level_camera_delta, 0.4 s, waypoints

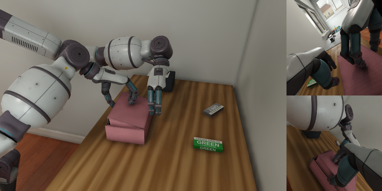R -94 430 676, 14 99 4, 97 -14 20, 52, tips 19 22 153, 30 95 155, 6 93 155. L 40 444 643, -2 97 -22, 9 22 97, 32, tips 21 -32 153, 30 -84 154, 6 -85 154. Base. Camera 534, -1 51 86, 100 1 0

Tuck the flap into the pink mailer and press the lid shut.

R494516502497499512495t501503500i500497499m500500500 L490454589483460499504t500503501i501498501m500499501 B500500500
